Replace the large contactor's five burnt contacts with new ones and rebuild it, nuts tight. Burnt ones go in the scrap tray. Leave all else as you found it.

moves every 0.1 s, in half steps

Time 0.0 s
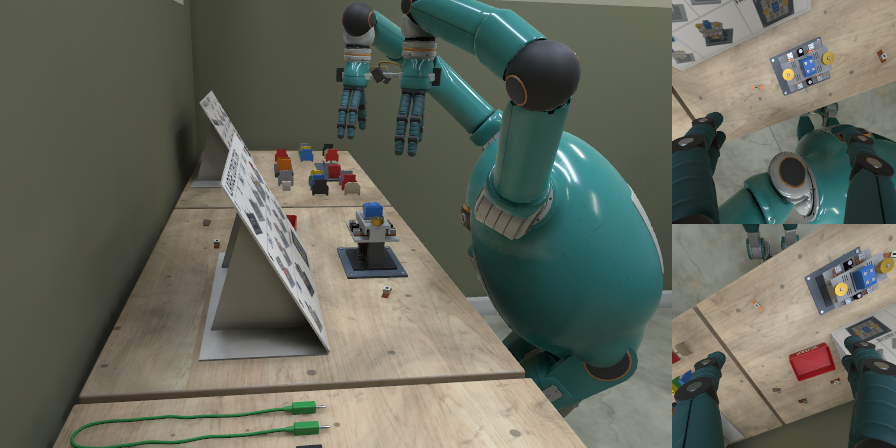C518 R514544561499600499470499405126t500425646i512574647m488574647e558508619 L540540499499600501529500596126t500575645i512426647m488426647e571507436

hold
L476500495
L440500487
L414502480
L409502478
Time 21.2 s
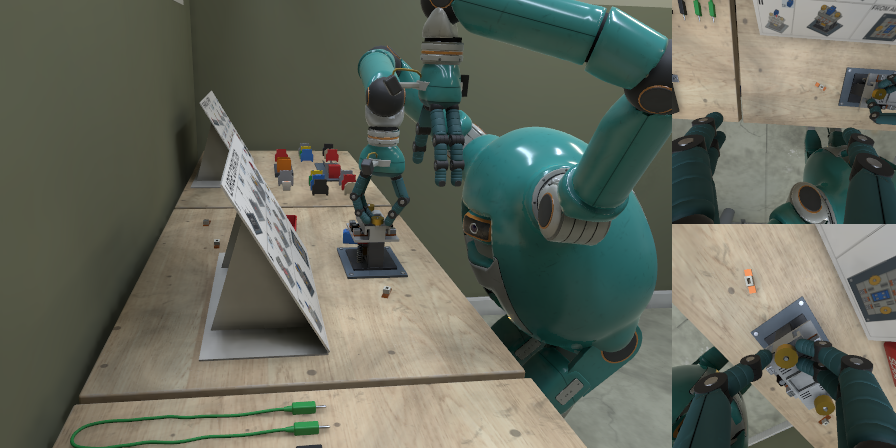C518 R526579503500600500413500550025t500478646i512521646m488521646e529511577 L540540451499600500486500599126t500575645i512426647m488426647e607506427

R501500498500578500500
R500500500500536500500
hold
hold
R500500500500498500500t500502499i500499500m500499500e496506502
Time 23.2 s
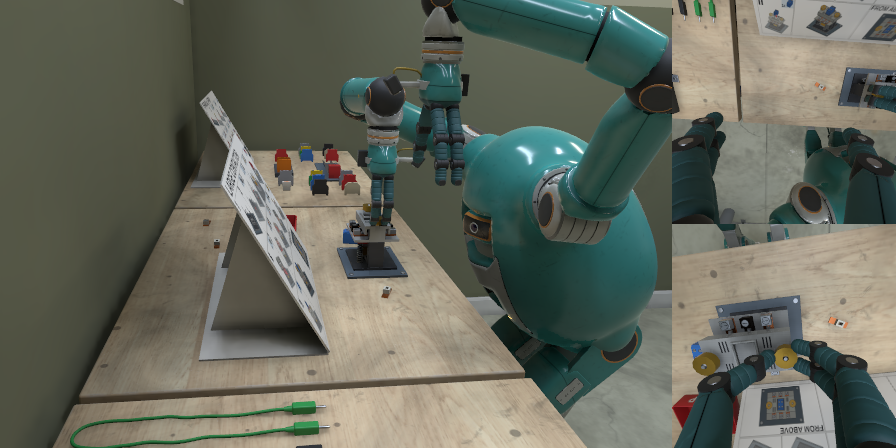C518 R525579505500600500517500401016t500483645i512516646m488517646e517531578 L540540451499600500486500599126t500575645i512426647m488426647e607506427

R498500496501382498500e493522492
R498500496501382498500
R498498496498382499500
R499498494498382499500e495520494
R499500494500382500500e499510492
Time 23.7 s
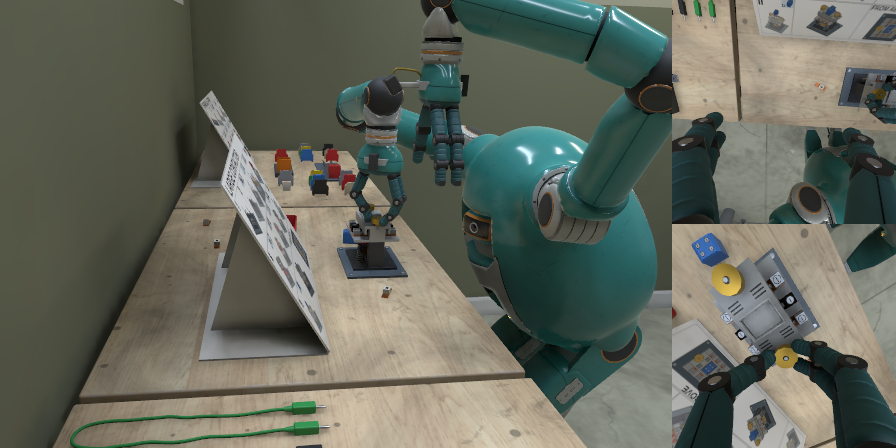C518 R525579504500600500595500469016t500483645i512516646m488517646e515537577 L540540451499600500486500599126t500575645i512426647m488426647e607506427

R500500493500382500500e502496497
R500498493500382500500e502496497
R502498494500382500500e500504493
R502500494501382498500e502502491
R504500495501390498500e504490498
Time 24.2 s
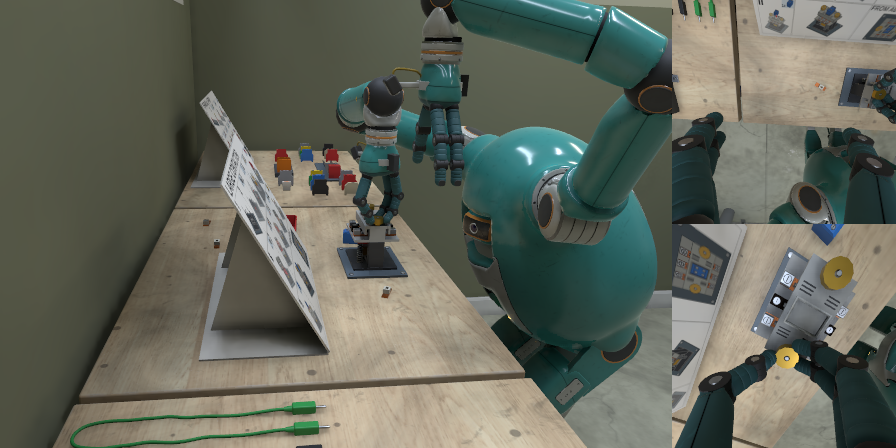C518 R525579504500600500572500570016t500484645i512517646m488518646e515538576 L540540451499600500485500599126t500575645i512426647m488426647e607506427

R504498495498430499500e506482499
R502500497498474499500
R504500498
hold
Rt500510496i500492498m500491497
R504500498500502500500t500503499i500497499m500497499
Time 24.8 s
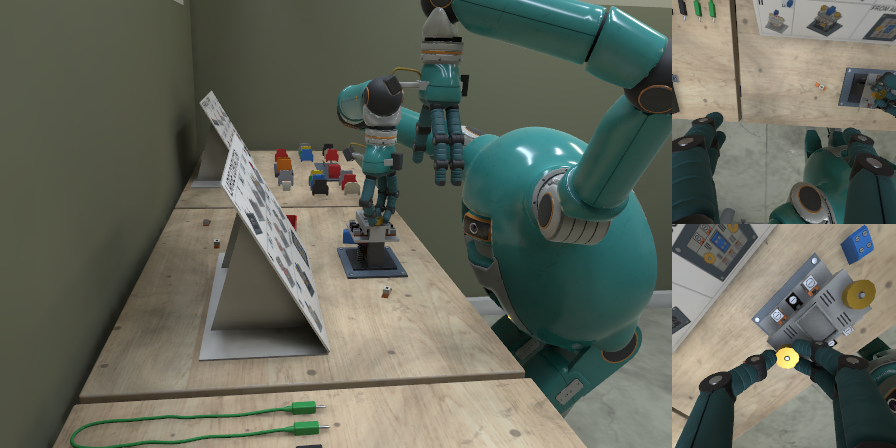C518 R525579504500600500555500583016t500484645i512517646m488518646e516536577 L540540451499600500486500599126t500575645i512426647m488426647e607506427

R504500498500504500500t500499500i500501500m500501500
R504500498500512500500t500498500i500502500m500502500
R502500497500526500500t500498500i500502500m500502500
R501500498500562500500
R500500500500598500500e506478505
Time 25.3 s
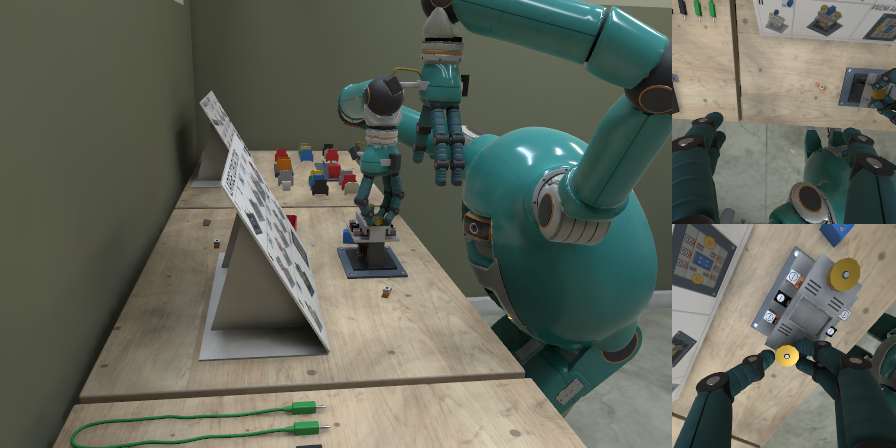C518 R525579503500600500580500560022t500481645i512520646m488520647e516535577 L540540451499600500486500599126t500575645i512426647m488426647e607506427

R500500503500614500500
R500500503500616500500i500499499e510472507
R500500503502618501500
R500498503502618501500i500499500
R500500503500618500500t500501499e511472506
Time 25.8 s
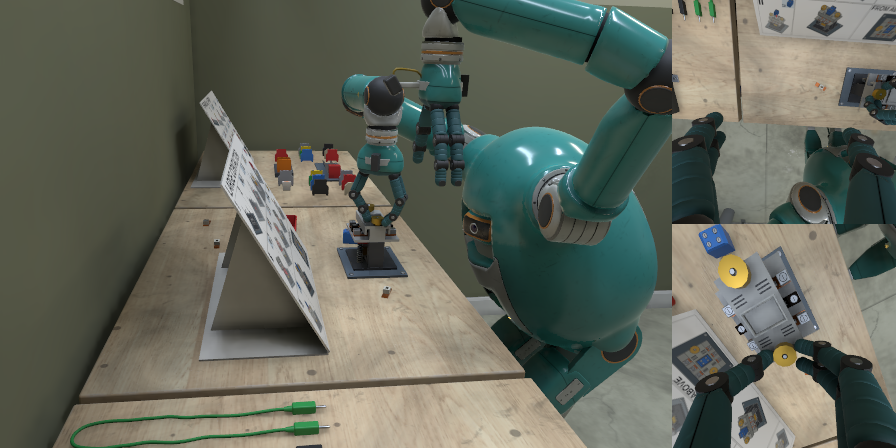C518 R525579504500600500591500458022t500480645i512519646m488521647e518528578 L540540451499600500486500599126t500575645i512426647m488426647e607506427

R502500501499618502500t500502499
R503500502499618502500
R503500502500618500500e515472504
R503500500500618500500
R503500500500618500500t500502499e519468502
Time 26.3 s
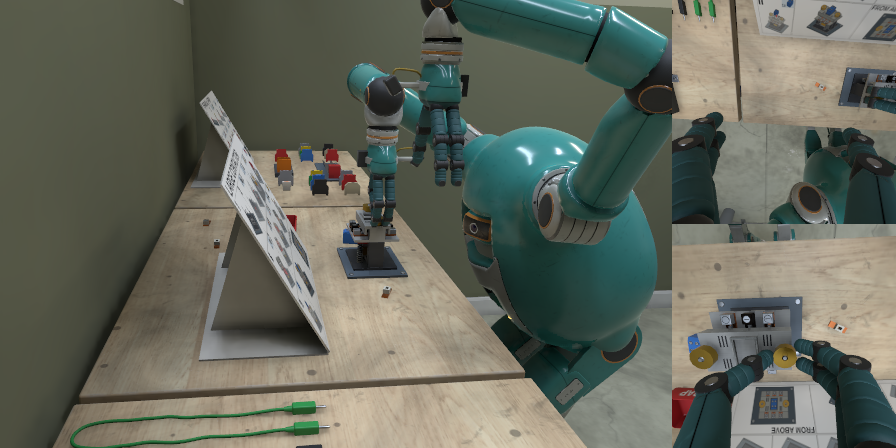C518 R525579504500600500504500400022t500481645i512519646m488521647e522521579 L540540451499600500486500599126t500575645i512426647m488426647e607506427

R503500500500618500500
R501498498502618501500t500503499e522468497
R501500498502618501500
R502500497499616502500e525466497
R501500498499614502500t500502500
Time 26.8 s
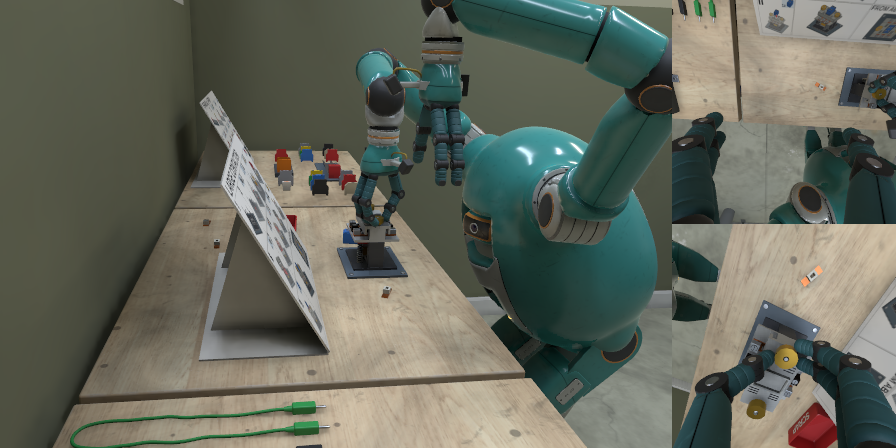C518 R526579504500600500413500450021t500482644i512519646m488521647e528512578 L540540451499600500486500599126t500575645i512426647m488426647e607506427

R501500498499614502500e514484495
R500500497502612501500e500504497
R498500499502612501500m500499500e497506498
R498500499500612500500t500501500e500500497
R500500497499610502500e497502500
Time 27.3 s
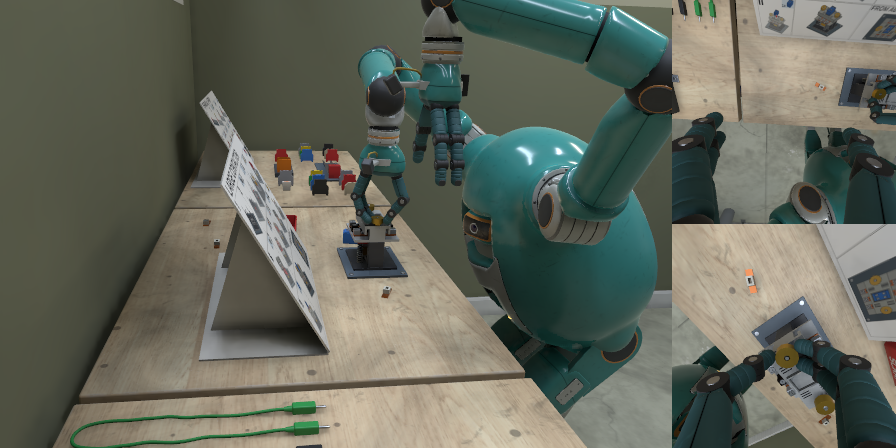C518 R526579503500600500413500550020t500482645i512519646m488521647e529510578 L540540451499600500486500599126t500575645i512426647m488426647e607506427

R498500499500580500500
R500500500500536500500
Rt500500499
R500500500
Rt500498501i500501500m500498500
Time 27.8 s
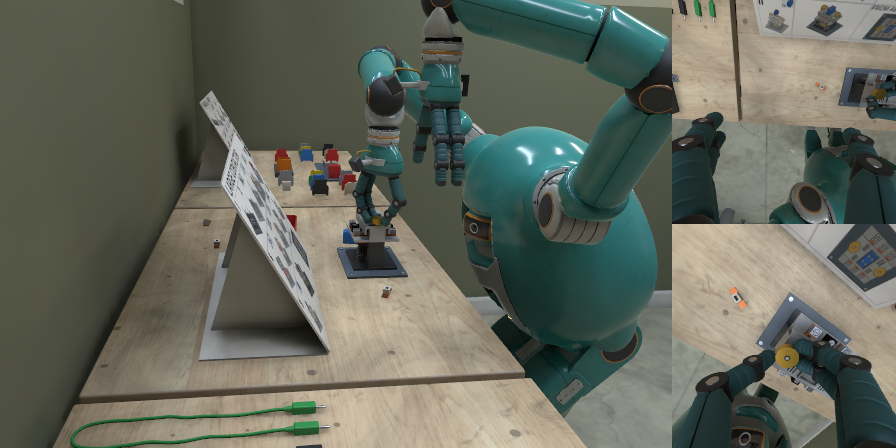C518 R526579503500600500429500570020t500482644i512520646m488520647e529511578 L540540451499600500486500599126t500575645i512426647m488426647e607506427

R500500500500498500500t500497501m500495500e494508501
R500500500500496500500e489514502
R500500500500492500500t500502500i500497500m500497499e486518502
R500500500500484500500t500509497i500492498m500493497e486518502
R500500500500452500500t500515494i500488496m500489495
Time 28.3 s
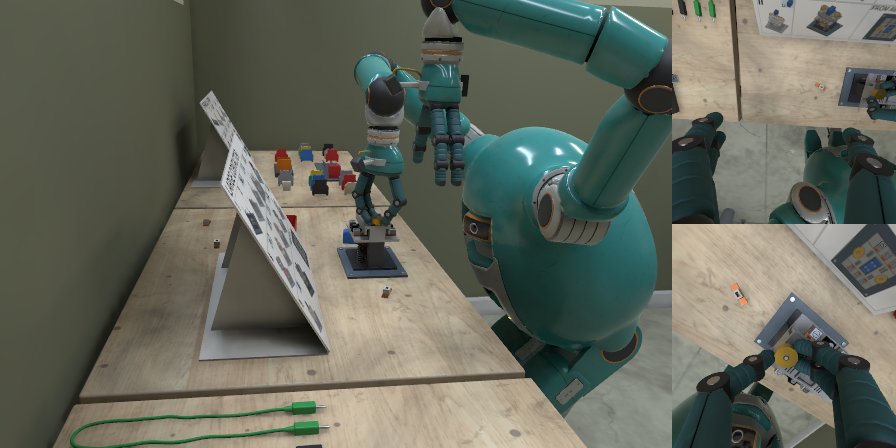C518 R526579504500600500422500562018t500483645i512518646m488517646e527514578 L540540451499600500486500599126t500575645i512426647m488426647e607506427

R503500500500412500500t500511496i500491497m500491497
R502498501500388500500t500509497i500492498e482526501
R500498500501382498500t500510497i500491498m500491497
R500500500501382498500
R500500500500382497500t500512496i500491497m500490497e484528501
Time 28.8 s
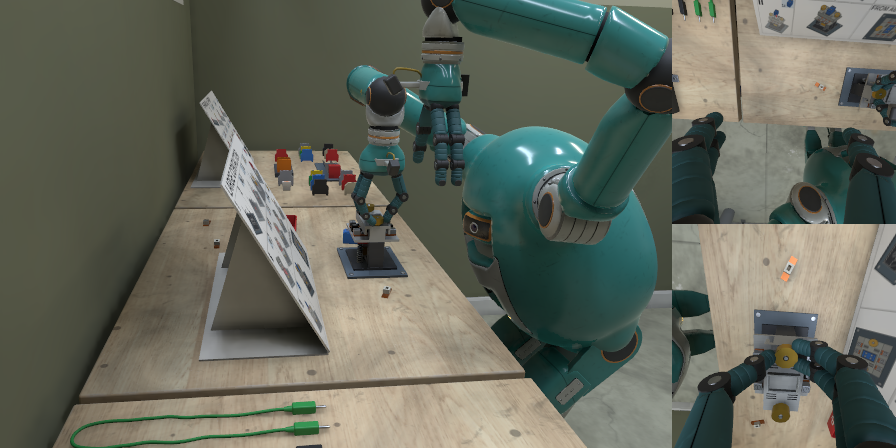C518 R526579504500600500406500465016t500483645i512517646m488517646e521522579 L540540451499600500486500599126t500575645i512426647m488426647e607506427

R500500500500382497500t500514494i500490496m500489496
R500500500500382500500e488524499
R498500499500382500500t500515494i500489496m500488496e493514500
R498500499500382500500
R498498499501382498500e491522496
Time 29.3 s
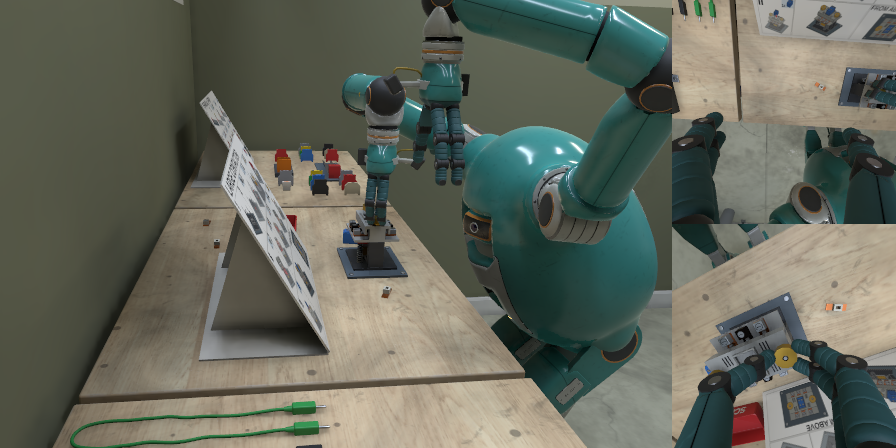C518 R526579505500600500488500401016t500483645i512516646m488516646e518528579 L540540451499600500486500599126t500575645i512426647m488426647e607506427

R498500499501382498500
R498500496498382499500e492522494
R498498496498382499500
R498500496500382500500
R499500494500382500500e494522491
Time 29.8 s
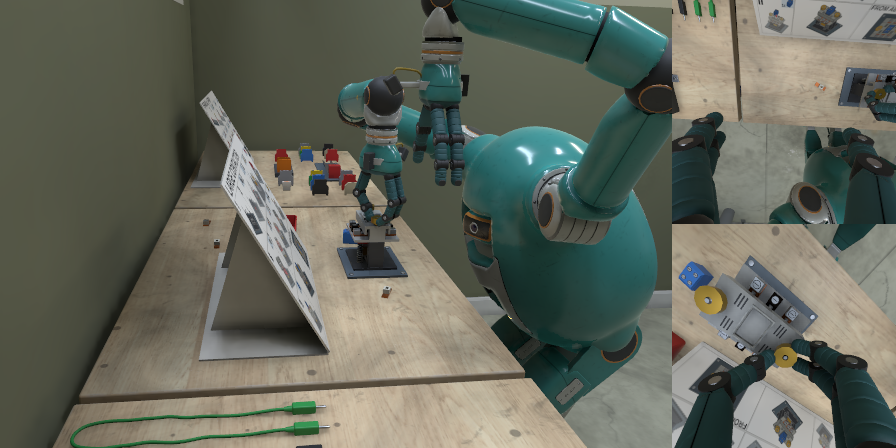C518 R525579504500600500583500444016t500483645i512516646m488516646e516535578 L540540451499600500486500599126t500575645i512426647m488426647e607506427

R499498494500382500500
R501498496500382500500e498512493
R501500496500382500500e499506494
R501500496501382498500e504490498
R501500496501382498500e504490498
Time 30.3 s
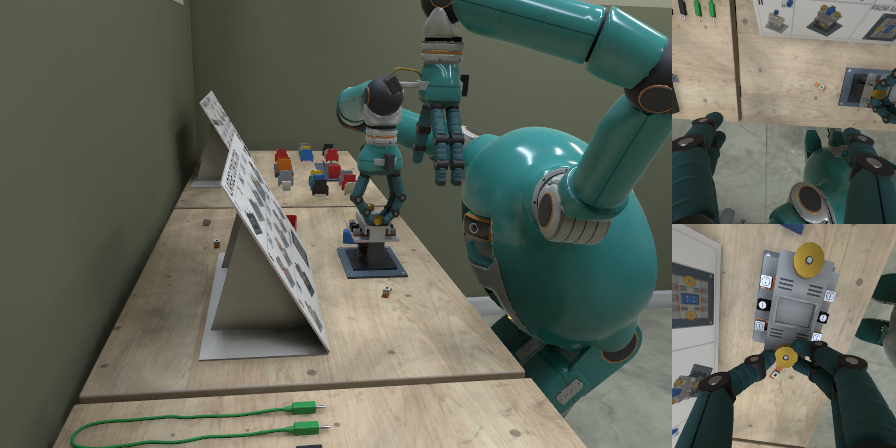C518 R525579504500600500588500548016t500483645i512517646m488516646e515537576 L540540451499600500486500599126t500575645i512426647m488426647e607506427

R502498494500384500500
R502500497500416500500
R502500497500464500500
R502500497500492500500
hold
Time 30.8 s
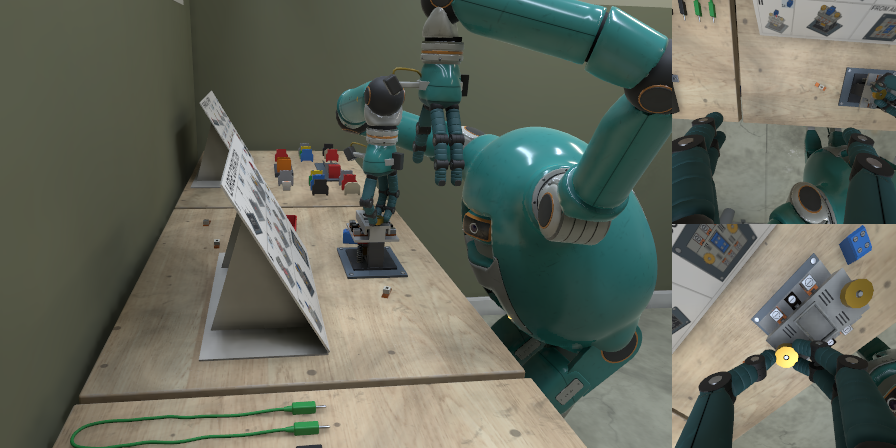C518 R525579504500600500555500583016t500484645i512517646m488516647e515538575 L540540451499600500486500599126t500575645i512426647m488426647e607506427

Rt500513494i500489496m500489496
Rt500506498i500495499m500495499
R501500498500504500500t500499500i500501500m500501500
R501500498500510500500t500498500i500502500m500502500
R501500498500518500500t500497500i500503500m500503500
R501500498500548500500e504486505
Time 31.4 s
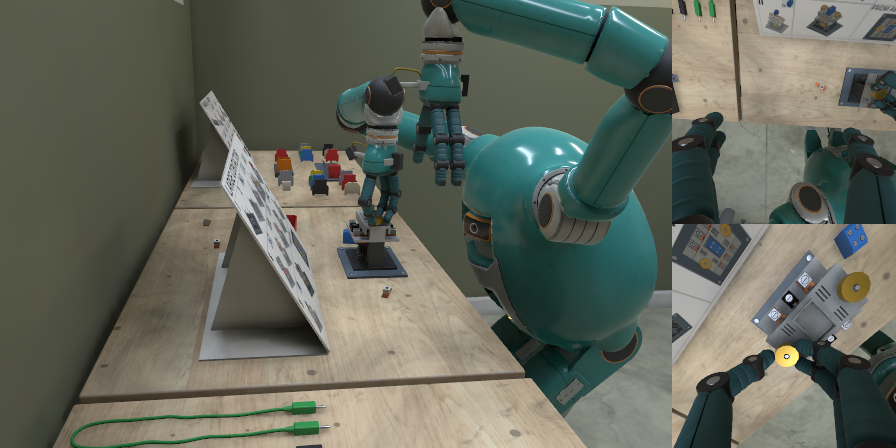C518 R525579503500600500564500577022t500481645i512520647m488519647e515538575 L540540451499600500486500599126t500575645i512426647m488426647e607506427

R500500500500588500500
R499500502499612502500
R498500503499616502500e507474508
R499500504500618500500t500499500i500499500
R500500503500618500500
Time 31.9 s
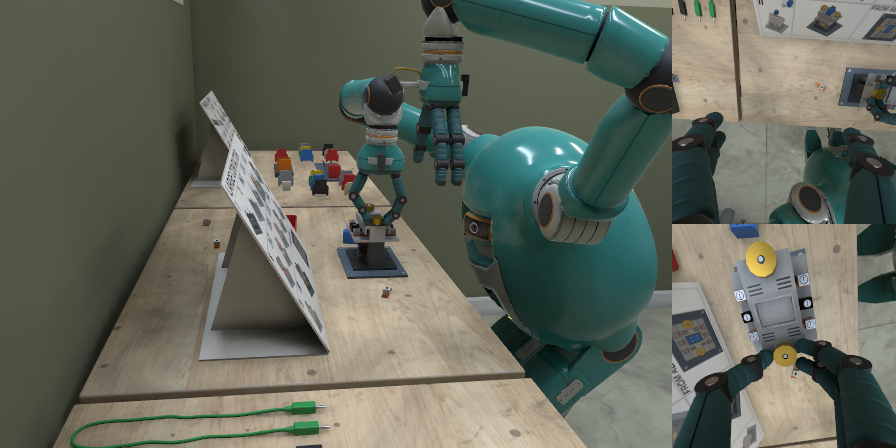C518 R525579504500600500599500484024t500480645i512521647m488520647e517532577 L540540451499600500486500599126t500575645i512426647m488426647e607506427

R502500501500618500500e508478506
R502500501500618500500
R502500501500618500500e512470507
R502500501500618500500
R502498501500618503500
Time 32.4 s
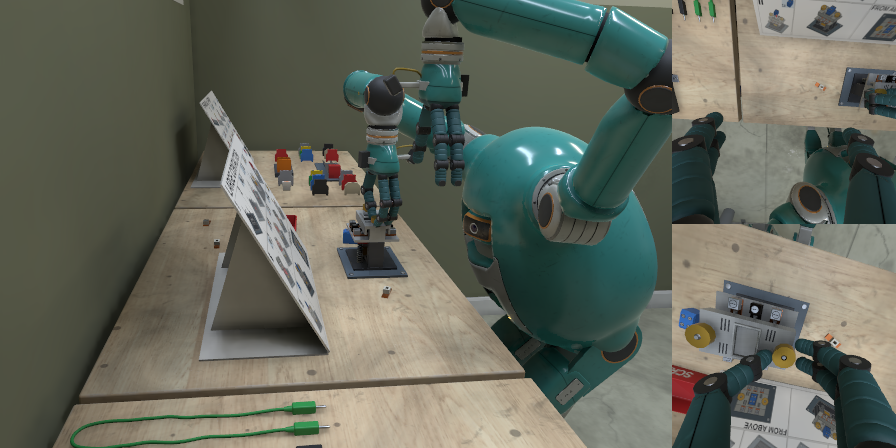C518 R525579504500600500532500405024t500479645i512520647m488520647e519526579 L540540451499600500486500599126t500575645i512426647m488426647e607506427

R502500501502618501500e516470502
R502500501500618500500
R500500500499618502500e518468503
R501500498499618502500
R503500500500618500500e521468496
